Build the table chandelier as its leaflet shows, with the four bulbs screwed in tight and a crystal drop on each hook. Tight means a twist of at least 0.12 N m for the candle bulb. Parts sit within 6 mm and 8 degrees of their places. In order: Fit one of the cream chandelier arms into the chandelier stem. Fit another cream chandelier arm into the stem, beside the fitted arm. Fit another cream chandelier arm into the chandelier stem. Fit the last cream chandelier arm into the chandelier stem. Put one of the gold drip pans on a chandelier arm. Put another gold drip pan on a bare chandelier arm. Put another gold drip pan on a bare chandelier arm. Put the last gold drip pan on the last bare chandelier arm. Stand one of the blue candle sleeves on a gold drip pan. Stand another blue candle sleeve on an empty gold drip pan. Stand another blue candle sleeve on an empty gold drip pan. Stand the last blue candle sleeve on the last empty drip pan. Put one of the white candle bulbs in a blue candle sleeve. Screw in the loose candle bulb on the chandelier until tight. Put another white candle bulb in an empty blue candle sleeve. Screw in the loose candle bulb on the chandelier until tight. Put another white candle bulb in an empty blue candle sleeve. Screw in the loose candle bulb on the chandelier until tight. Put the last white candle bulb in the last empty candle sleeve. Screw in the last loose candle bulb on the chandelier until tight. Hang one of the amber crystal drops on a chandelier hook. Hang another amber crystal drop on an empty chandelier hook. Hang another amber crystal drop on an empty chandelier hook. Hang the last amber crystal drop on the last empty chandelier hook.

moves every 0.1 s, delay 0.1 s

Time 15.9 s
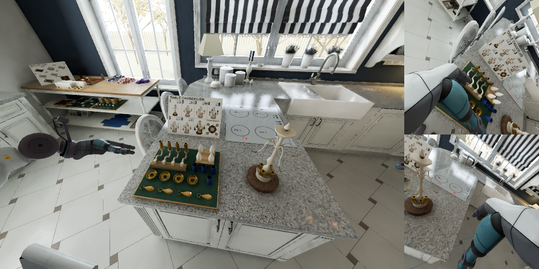C539 R648587296499600500525500597119t521486652i530630654m506630655e649557160 L413605359597521509522427435119t522514652i530370654m506370654e319559232 E513540

L501479516474475463500
L496480517473475463500
L492483518471476462500
L488487519470476461500
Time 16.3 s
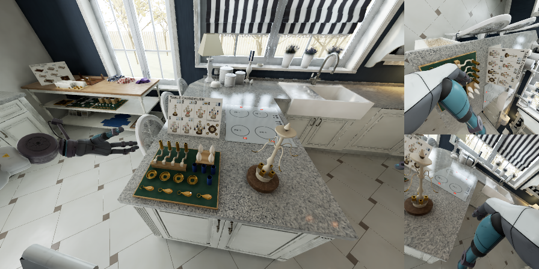C539 R648587296499600500525500597119t521486652i530630654m506630655e649557160 L411594369585478547487403478119t522514652i530370654m506370654e319558232 E513540

L485490520469476461500
L483494519468476460500
L481497518468477460500
L480500517468478459500
